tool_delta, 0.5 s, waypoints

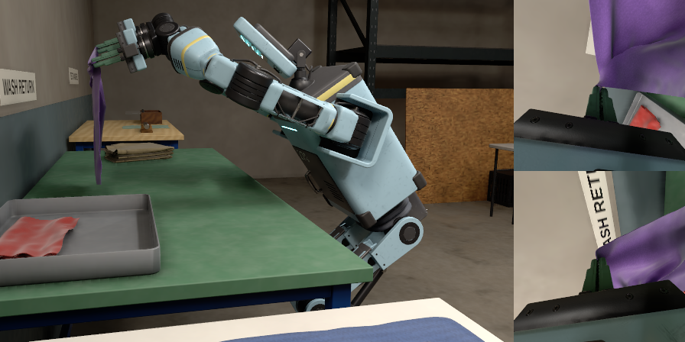R -481 -109 1591, -92 33 -21, 32 95 7, 2. L -434 -60 1399, -92 32 -21, 31 95 8, 3. Base. Camera 339, 0 17 99, 100 -1 0

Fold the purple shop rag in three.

R509499547509500500499 L510506549509500501499 B500500500
